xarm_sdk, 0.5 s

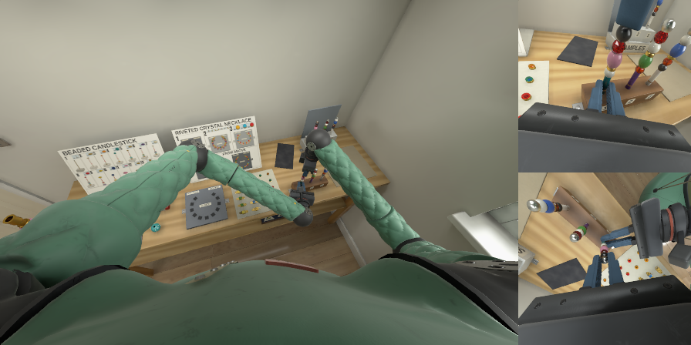R 583 -242 173, 0 0 -100, -94 35 0, 13. L 576 -239 70, 92 -20 -33, -21 -98 0, 10. Base. Camera 134 -8 847, 56 -2 -83, -4 -100 0
right.set_servo_cartesian([582.5, -241.5, 173.1, 179.9, 0.2, -110.4])
right.set_gripper_position(101)
left.set_servo_cartesian([576.2, -238.6, 70.2, 180.0, -70.8, -12.0])
left.set_gripper_position(74)
base.move(0.0, 0.0, 0.0)

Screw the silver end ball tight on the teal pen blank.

right.set_servo_cartesian([582.2, -241.2, 172.5, 179.8, 0.1, -117.1])
right.set_gripper_position(217)
left.set_servo_cartesian([576.3, -239.0, 70.2, 180.3, -70.8, -12.4])
left.set_gripper_position(0)
